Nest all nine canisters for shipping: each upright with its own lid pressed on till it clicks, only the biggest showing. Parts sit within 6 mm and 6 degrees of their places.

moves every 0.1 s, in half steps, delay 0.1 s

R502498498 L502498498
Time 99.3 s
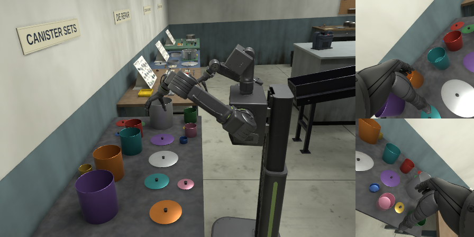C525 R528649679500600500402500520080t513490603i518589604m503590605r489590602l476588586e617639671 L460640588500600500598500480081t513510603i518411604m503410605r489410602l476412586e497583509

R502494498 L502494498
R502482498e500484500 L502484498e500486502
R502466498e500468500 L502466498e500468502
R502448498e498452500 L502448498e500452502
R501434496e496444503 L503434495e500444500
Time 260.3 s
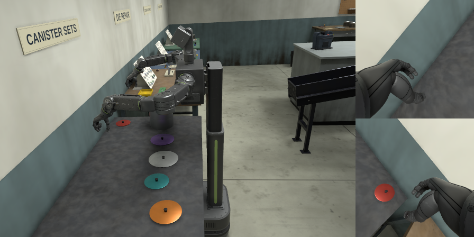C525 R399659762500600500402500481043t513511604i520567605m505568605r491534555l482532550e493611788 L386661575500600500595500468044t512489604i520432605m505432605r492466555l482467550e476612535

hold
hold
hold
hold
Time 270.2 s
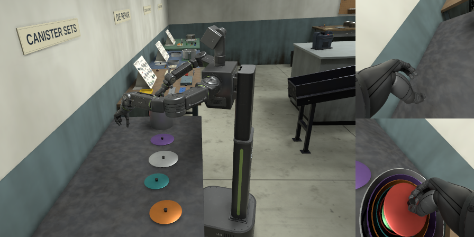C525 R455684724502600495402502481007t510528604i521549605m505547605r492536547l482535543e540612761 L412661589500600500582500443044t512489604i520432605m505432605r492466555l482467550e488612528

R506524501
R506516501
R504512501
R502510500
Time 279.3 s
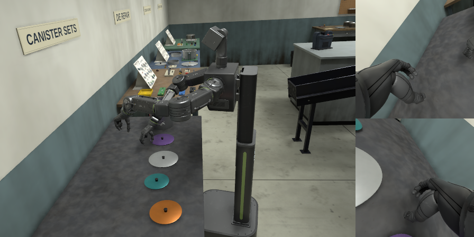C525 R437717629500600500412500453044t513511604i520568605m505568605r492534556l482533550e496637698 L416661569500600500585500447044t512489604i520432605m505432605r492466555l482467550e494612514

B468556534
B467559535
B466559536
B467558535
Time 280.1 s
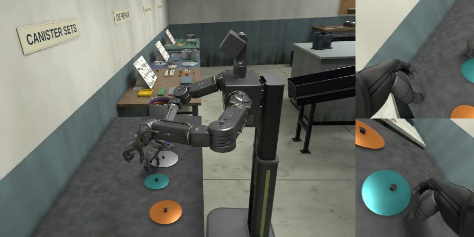C525 R452717555500600500422500437044t513511604i520568605m505568605r492534556l482533550e497637634 L443661492500600500593500464044t512489604i520432605m505432605r492466555l482467550e529612453

B489520512
B495510506
R501498506
hold
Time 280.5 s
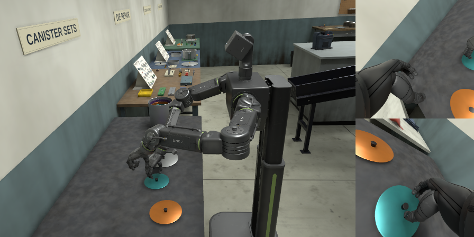C525 R456717544500600500424500435044t513511604i520568605m505568605r492534556l482533550e499637621 L449661480500600500594500467044t512489604i520432605m505432605r492466555l482467550e537612441

hold
hold
hold
hold
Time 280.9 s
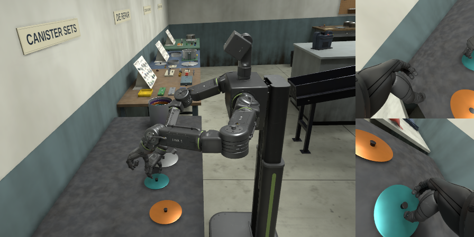C525 R456717544500600500424500435044t513511604i520568605m505568605r492534556l482533550e499637621 L448661481500600500594500467044t512489604i520432605m505432605r492466555l482467550e538612441

hold
hold
R505510505t500505500i500495500m500495500
R507522505
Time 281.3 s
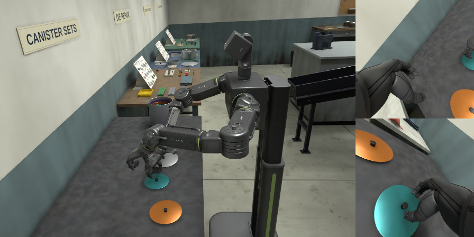C525 R456717544500600500424500435044t513511604i520568605m505567605r492534556l482533550e499637621 L448661481500600500594500467044t512489604i520432605m505432605r492466555l482467550e538612441

R507532505i500495500m500495500
R505534503t500504500i500495500m500495500
R503530504t500504500i500495500m500495500
R502522502i500495500m500495500
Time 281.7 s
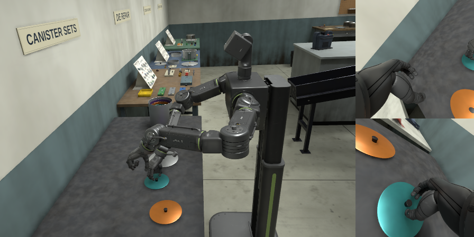C525 R456722544500600500424500435032t513516604i520561605m505561605r492534556l482533550e500640621 L448661481500600500594500467044t512489604i520432605m505432605r492466555l482467550e538612441

R502514502t500504500i500495500m500495500
R502508502t500504500i500495500m500495500
Rt500504500i500495500m500495500
R502502502t500504500i500495500m500495500
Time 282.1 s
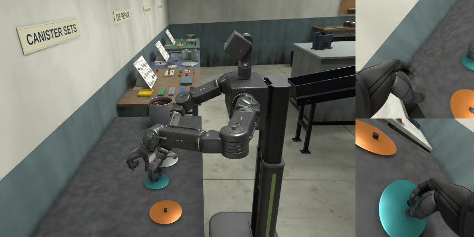C525 R456724544500600500424500435021t513521604i520555605m505554605r492534556l482533550e501643620 L448661481500600500594500467044t512489604i520432605m505432605r492466555l482467550e538612441

Rt500504500i500495500m500495500
R502502502t500504500i500495500m500495500
Rt500504500i500499500m500495500
Rt500504500m500495500
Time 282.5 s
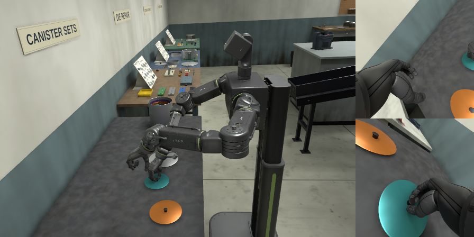C525 R456724544500600500424500435012t513525604i520550606m505548605r492534556l482533550e501643619 L448661481500600500594500467044t512489604i520432605m505432605r492466555l482467550e538612441

R503498504t499500500m500495500
R503494504t500503499i500497499m500499499 L502498502
R502486502t500507498i499494498m500497498r500500499l500500499
R503476506t501512496i499493498m500497497r500500497l501500498
R502462528500506500500t501509498i499495499
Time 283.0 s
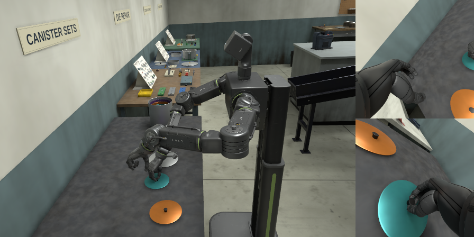C525 R456724544500600500424500435008t513526604i520550605m505545605r492534555l482533549e501643620 L448661481500600500594500467044t512489604i520432605m505432605r492466555l482467550e538612441

R503452558500514500500m500498499l501500498e492466558
R502446593500524500500t501508498i499494498m499497499r500500498l500500498
R501442617498528498500t501509498i499493498r500500498
R501444631498532498500t501510497i499492497m499496498r500500498l500500498
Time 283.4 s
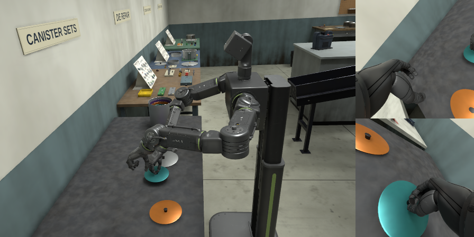C525 R456716554499600500419500441007t513528604i520550606m505545604r492534552l482533547e500638628 L448661481500600500594500466044t512489604i520432605m505432605r492466555l482467550e538612441

R502444637500534498500t501511496r500500498e525462616
R502446639500534500500t502511496i498491497r500500498l500501498e530460609
R500446639502534500500m500497499r500500498e535458602
R500448639500534500500t502511497i498490497r500501498l500501498e543460601
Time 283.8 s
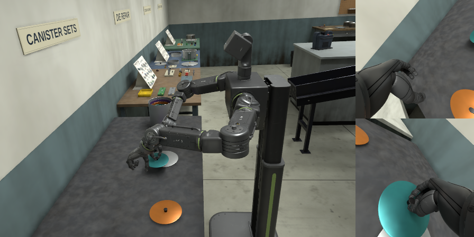C525 R456708575500600499410499457005t512529604i520550606m504543604r492534550l482534545e504633647 L448661481500600500594500466044t512489604i520432605m505432605r492466555l482467550e538612441

R501446641500534498500e548460594
R501446641500534498500m501499500l500501499e554462589
R501446641502534498500e559464584
R501448641502536500500r499501499e562466578
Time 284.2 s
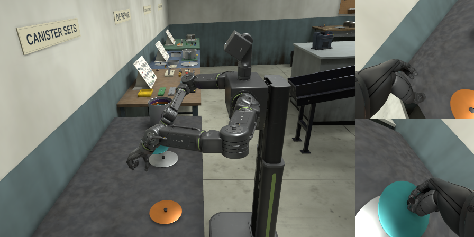C525 R456699597500600499403500475005t512529604i521550606m505543604r492535548l482535543e512626663 L448661481500600500594500466044t512489604i520432605m505432605r492466555l482467550e538612441

R501448641502536500500e565464573
R503448641500536500500e569462569
R502446639500534500500
R502446639500534500500
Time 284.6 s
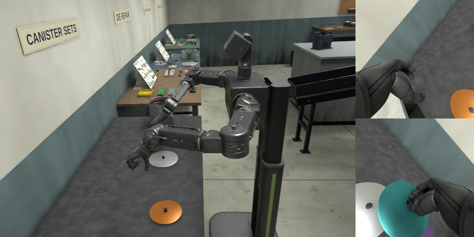C525 R456691620500600500400500494005t513529604i521550606m505543604r491535547l482535543e522621676 L448661481500600500594500466044t512489604i520432605m505432605r492466555l482467550e538612441

R500446639500534498500
R500448639500534500500
R500448639500534500500
R500448639502534500500e557480530 Le498500500
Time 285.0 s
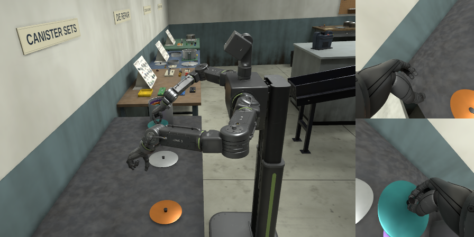C525 R455683642500600499401500513005t513529604i521550606m505543604r491535547l482535543e534617685 L448661481500600500594500466044t512489604i520432605m505432605r492466555l482467550e538612441

R500446639502536500500t503511497i497489496r500501499e550480523
R500446637502536500500e545482520
R502448637500536500500e541488516
R502452639500534500500
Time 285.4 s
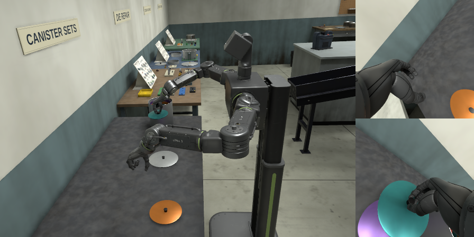C525 R455674664500600500405500532005t513528604i521550606m505543604r491536547l482535543e544614689 L448661481500600500594500467044t512489604i520432605m505432605r492466555l482467550e538612441

R503458641500534500500
R501470643502534500500
R501484643502536500500t502511496m500500501
R501494645502538500500
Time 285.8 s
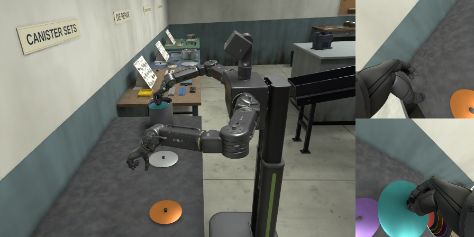C525 R455668687500600499413500550005t514528604i521550606m505543604r491536547l482535543e549613691 L448661481500600500594500467044t512489604i520432605m505432605r492466555l482467550e538612441

R501498645502538500500
R501504645502536500500e476496489
R500508639502536502500
R501510619502530502500
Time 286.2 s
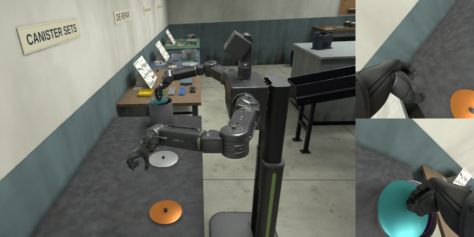C525 R455669711501600499425501566005t514528604i521550606m505543605r491536547l482535543e548613691 L448661481500600500594500467044t512489604i520432605m505432605r492466555l482467550e538612441

R502508595502524502500
R503506558
R502502528502508500500
hold
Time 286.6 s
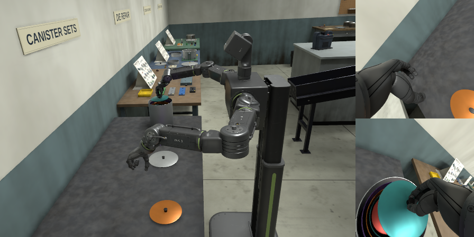C525 R455670726500600499434501575005t514528604i521550606m505543605r491536547l482535543e544614689 L448661481500600500594500467044t512489604i520432605m505432605r492466555l482467550e538612441

hold
hold
hold
hold
R502498498
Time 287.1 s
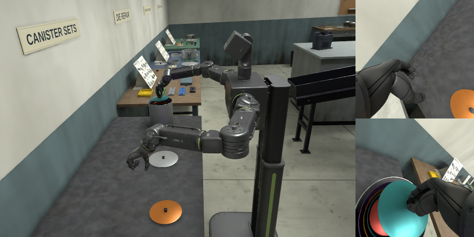C525 R455670726500600500435501576005t514528604i521550606m505543605r491536547l482535543e543614689 L448661481500600500594500467044t512489604i520432605m505432605r492466555l482467550e538612441

R499498496
hold
R501496496
hold
hold
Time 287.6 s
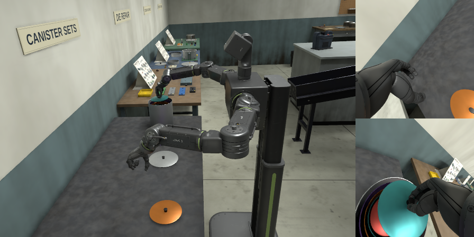C525 R455670726500600500435501576005t514528604i521550606m505543605r491536547l482535543e543614689 L448661481500600500594500467044t512489604i520432605m505432605r492466555l482467550e538612441

hold
R505510495501500504500
R507522493501500508500
R511534490501500510500
R511538490499500510500
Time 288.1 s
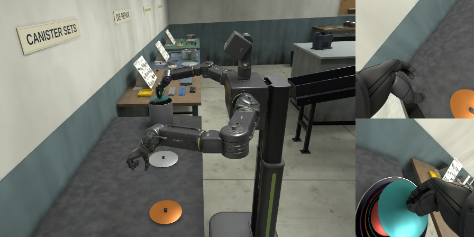C525 R455672725499600500435499576005t514528604i521550606m505543605r491536547l482535543e544614689 L448661481500600500594500467044t512489604i520432605m505432605r492466555l482467550e538612441

R509546495497500505500
R506552497494500501500
R502550498
R502540498
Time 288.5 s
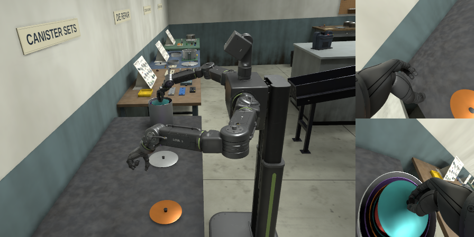C525 R456679724495600499435498576005t514528604i521550606m505543605r491536547l482535543e545617690 L448661481500600500594500467044t512489604i520432605m505432605r492466555l482467550e538612441

R501526496498500498500
R503516495
R503510495500500500500
R502508498
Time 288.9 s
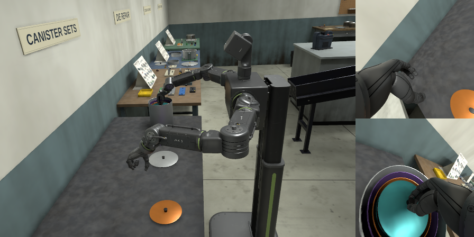C525 R456685724497600497435500576005t514528604i521550606m505543605r491536547l482535543e543619689 L448661481500600500594500467044t512489604i520432605m505432605r492466555l482467550e538612441

R498506502
R495504505
R497502505502500502500
R500502502505500503500
